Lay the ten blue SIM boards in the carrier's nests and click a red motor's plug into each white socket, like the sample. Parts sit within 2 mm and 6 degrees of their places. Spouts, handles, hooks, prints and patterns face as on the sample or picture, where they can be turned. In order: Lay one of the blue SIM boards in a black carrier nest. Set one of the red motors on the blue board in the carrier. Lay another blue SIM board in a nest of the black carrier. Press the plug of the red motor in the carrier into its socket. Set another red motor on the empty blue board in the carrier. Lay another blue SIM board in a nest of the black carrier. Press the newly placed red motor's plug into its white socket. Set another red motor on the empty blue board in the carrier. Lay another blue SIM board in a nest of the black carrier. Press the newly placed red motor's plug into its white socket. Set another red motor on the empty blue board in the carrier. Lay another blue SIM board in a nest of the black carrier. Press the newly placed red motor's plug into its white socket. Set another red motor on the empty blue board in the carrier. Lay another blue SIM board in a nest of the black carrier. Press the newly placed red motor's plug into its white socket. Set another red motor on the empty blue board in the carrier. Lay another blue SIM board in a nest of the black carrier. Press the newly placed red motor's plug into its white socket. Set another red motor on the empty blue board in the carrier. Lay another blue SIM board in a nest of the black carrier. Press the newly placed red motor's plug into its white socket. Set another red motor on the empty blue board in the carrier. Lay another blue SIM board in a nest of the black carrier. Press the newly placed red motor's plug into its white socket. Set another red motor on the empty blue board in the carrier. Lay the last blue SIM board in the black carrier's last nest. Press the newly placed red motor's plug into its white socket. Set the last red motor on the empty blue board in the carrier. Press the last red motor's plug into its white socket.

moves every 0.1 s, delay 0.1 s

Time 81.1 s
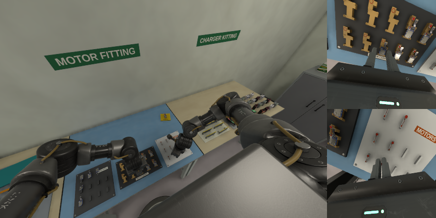C545 R512692333478597510542500591006e576588348 L455690303496600507581499559028e403593285

R477493491e475499507 L462497501499454496500
R470495489500498499500 L460499501499450496500
R464496487500498499500 L458500500499448497500
R461498485500497500500 L458500500498447497500e470502479
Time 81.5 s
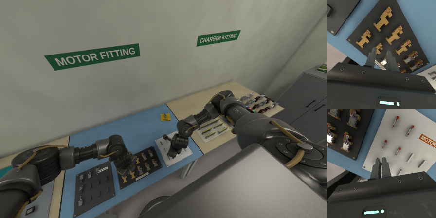C545 R503689329478597510540500592006e564589350 L441689304498600504530497595028e390595276

R461499485 L459500501498448498500
R462500485500497500500 L460500501498448498500
R462500485 L460500501498448499500
R461500486500497500500e456505495 L459500501498449499500
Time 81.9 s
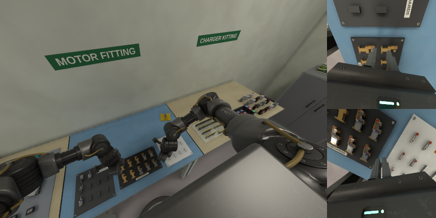C545 R488689323478597509536500593006e548593349 L425689304500600500459500591028e380596268

R460500485e456504494 L459500501497448499500e481497484
R460500485500497500500e458503492 L459500500497448500500e482492488
R461500485500497500500e460504489 L459499502497448501500e485492489
R462501485e462504487 L460501501497448501500e488498488
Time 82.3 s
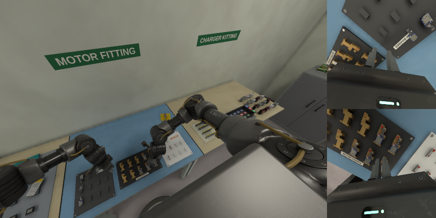C545 R472689317477597508533500594006e531594346 L408689304502600497409503542028e373594262

R462502485500498500500e463505485 L460503501496449501500
R463505486500498500500e466506485 L462505500496452501500
R469507489500498500500e472506486 L468507500497460502500
R478507492 L477507500498470502500
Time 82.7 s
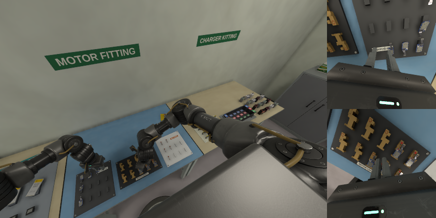C545 R457691312477597507530500595006e517596340 L393690305504600493403502475028e370596259

R487505495500499501500 L486505501499481501500
R494503497 L493503501499490501500
L498501500
hold
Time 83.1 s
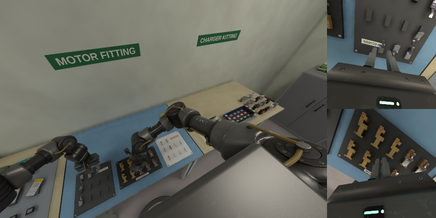C545 R452692310477597507529500596006e514597338 L387692305504600492412500452028e371596258

hold
hold
hold
L500500500
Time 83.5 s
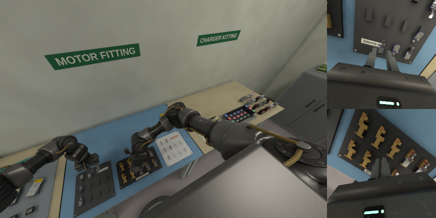C545 R452692310477597507529500596006e514597338 L387692305504600492412500453028e371596258

hold
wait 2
R499501500 L501504500
R499502500 L501508500500501500500
R499502499 L501511500
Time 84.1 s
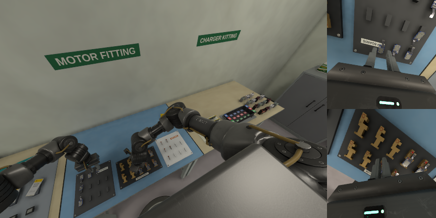C545 R452693310477597507529500596006e514598338 L387694305504600492412500453028e371597258

R500502499 L500510501
R500502500 L500508501
R500502500 L501506500
L501504500
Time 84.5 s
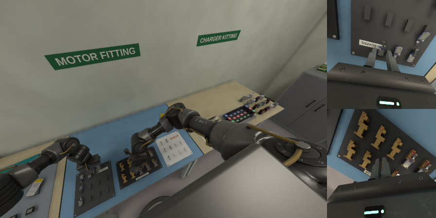C545 R452693310477597507529500596006e514598337 L387697305504600492412500453028e373599259

L500503500
hold
hold
R500500500500500500520 L500501500500500500488
hold
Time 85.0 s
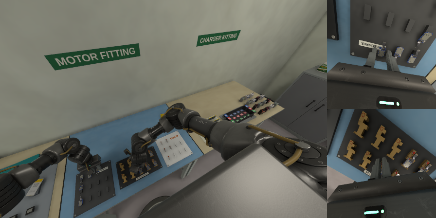C545 R452693310477597507529500596006e514598337 L387698305504600492411500454028e373599259

hold
hold
hold
hold
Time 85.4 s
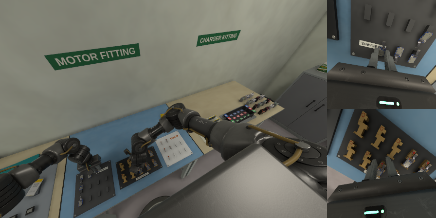C545 R452693310477597507529500596026e514598337 L388698305504600492411500454018e373599259

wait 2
R502499500 L499499499
R505498500 L499497499
R509498500 L500491500
R510499499 L501486500
R508501500 L500483500
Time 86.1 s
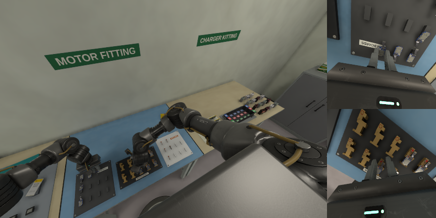C545 R455693310477597507529500596026e517598338 L388695305504600492411500453018e372598258

R504503499 L500485500
R501508500 L500490500
R500511500 L500494500
R500511500
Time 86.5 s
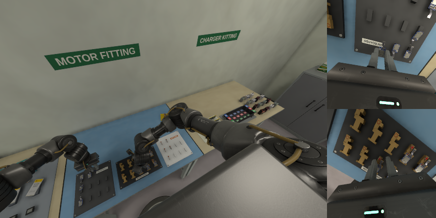C544 R455694310476597507529501596026e517599339 L387690305504600492411500454018e370596258

hold
hold
hold
hold
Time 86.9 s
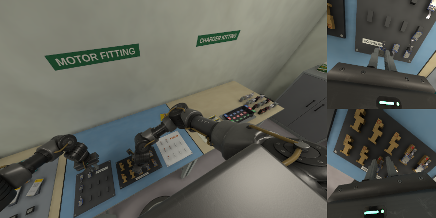C544 R455694310476597506529501596026e517599339 L387690305504600492411500454018e370596259

hold
hold
L498501502
hold
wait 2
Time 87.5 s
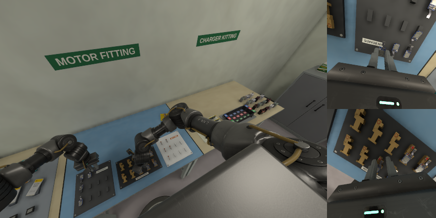C544 R455694310476597506529501596026e517599339 L387690306504600492411500454018e370596259

R500501500 L503499502501506499500
R501493501e496493502 L509497503501513499500
R503488503501501499500 L517496504502524499500
R508487506 L524496505503533499500
R516490510 L531497506504543499500
